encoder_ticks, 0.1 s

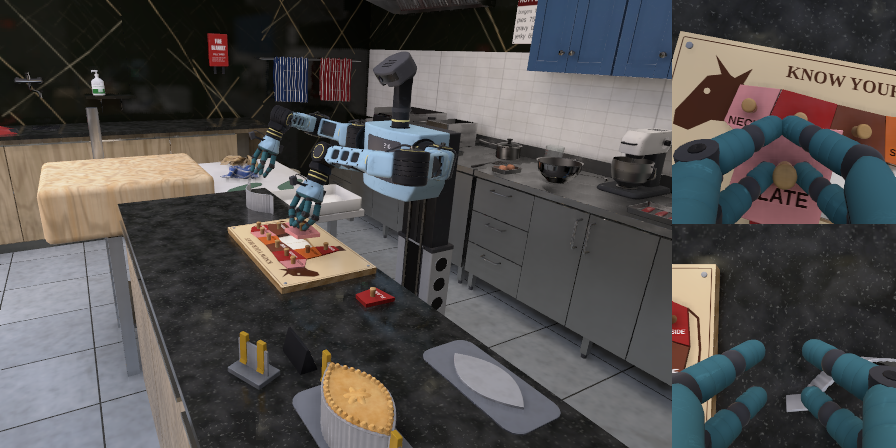R joints 94 86 -78 128 -97 84 -48, 448 -329 183, 43 0 -90, 0 -100 0, 24, tips 19 -20 131, 19 20 131, -19 20 131, -19 -20 131. L joints 100 39 -97 118 -111 86 0, 489 115 126, 45 9 -89, 18 -98 -1, 0, tips 19 5 131, 19 -8 131, -19 -12 131, -19 14 131. Torso joints 785. Base. Camera 1043 1321 612, -46 -82 -34, -88 48 3
3120,3031,1160,3503,947,3000,1499,24,19,-20,131,19,20,131,-19,20,131,-19,-20,131,3190,2494,945,3392,788,3027,2051,0,19,5,131,19,-8,131,-19,-12,131,-19,14,131,785,0,0,2048

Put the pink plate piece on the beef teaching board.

3122,3031,1162,3502,950,3002,1497,24,19,-20,131,19,20,131,-19,21,131,-19,-21,131,3186,2361,931,3355,786,3035,2147,0,19,3,130,19,-4,129,-19,-6,129,-19,8,129,783,0,0,2048
